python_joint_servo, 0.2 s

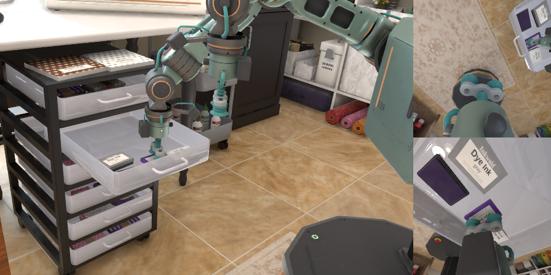R joints 116 -10 5 77 0 -39 -11, 630 -134 495, 0 0 -100, 38 -92 0, 0. L joints 151 0 32 105 23 -48 12, 495 83 723, 0 0 -100, 0 -100 0, 40. Torso joints 293. Camera 525 779 994, -2 -90 -43, -100 -2 8
right.servo_j([2.028, -0.176, 0.092, 1.337, 0.006, -0.679, -0.197])
right.gripper.move(0.000)
left.servo_j([2.643, 0.001, 0.561, 1.826, 0.395, -0.845, 0.203])
left.gripper.move(0.040)
torso.move(0.293)

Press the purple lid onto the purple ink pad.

right.servo_j([1.998, -0.178, 0.088, 1.324, 0.008, -0.659, -0.198])
